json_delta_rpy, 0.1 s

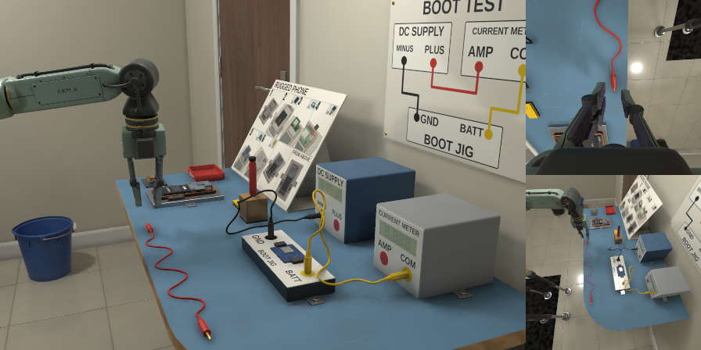R 556 281 79, 1 8 -100, -100 7 0, 26. Base. Camera 416 -742 408, 35 90 -27, 93 -37 -1

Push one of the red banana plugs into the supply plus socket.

{"arm": {"position": {"x": -0.4, "y": 1.8, "z": -4.6}, "rotation": {"roll": -0.2, "pitch": 0.0, "yaw": 1.4}}}
